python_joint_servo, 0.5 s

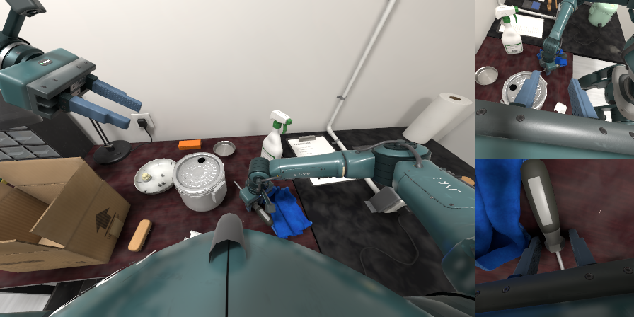R joints 69 27 -103 100 -113 72 -133, 387 -79 13, 0 0 -100, -53 85 0, 44. L joints 77 73 -51 115 -44 75 -43, 371 183 425, 1 -81 -58, -100 0 -1, 46. Torso joints 402. Base. Head -2 47. Camera 109 -3 579, 68 -3 -74, -4 -100 0
right.servo_j([1.206, 0.474, -1.796, 1.746, -1.977, 1.258, -2.329])
right.gripper.move(0.044)
left.servo_j([1.346, 1.267, -0.897, 2.003, -0.775, 1.317, -0.756])
left.gripper.move(0.046)
torso.move(0.402)
base.move(0.000, 0.000, 0.000)
head.move(-0.044, 0.827)

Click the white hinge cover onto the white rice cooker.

right.servo_j([1.307, 0.512, -1.718, 1.865, -1.862, 1.383, -2.208])
right.gripper.move(0.072)
left.servo_j([1.346, 1.266, -0.897, 2.002, -0.775, 1.318, -0.756])
